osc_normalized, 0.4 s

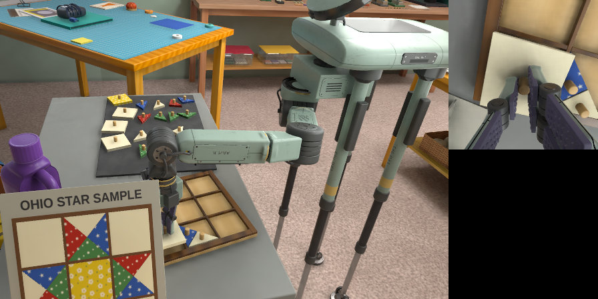R 730 340 77, 0 0 -100, -90 -45 0, 10. Base. Camera 798 1024 750, -25 -81 -53, -96 25 7

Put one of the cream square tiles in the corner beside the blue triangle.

[0.001, 0.001, -0.128, 0.001, 0.000, 0.009, 0.99, 0.000, 0.000, 0.000]
